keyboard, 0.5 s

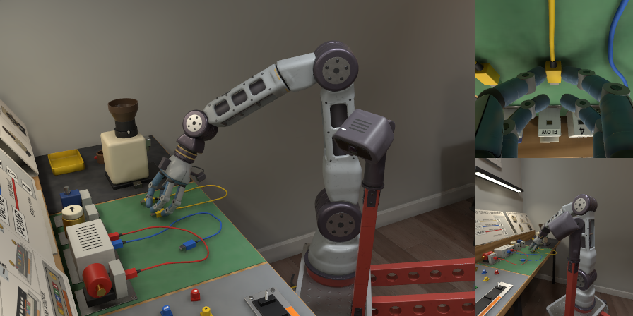R -226 670 1137, -49 83 -28, 50 -1 -87, 15, tips 19 -15 146, 18 16 146, -18 15 146, -18 -13 147. Base. Camera 698, -1 42 91, 100 1 0

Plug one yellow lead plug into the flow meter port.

> z2 thumb 0 -3 0 index 0 4 0 middle 0 -6 0 ring 0 7 0
